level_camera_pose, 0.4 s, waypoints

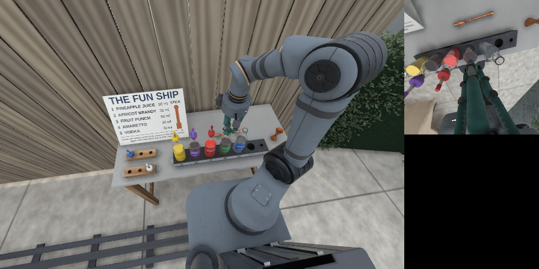R 122 583 404, 0 100 0, 78 0 62, 30. Camera 839, 0 84 54, 100 0 0
R531646351500600500578500562030

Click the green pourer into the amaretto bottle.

R531646351499600500579501562046
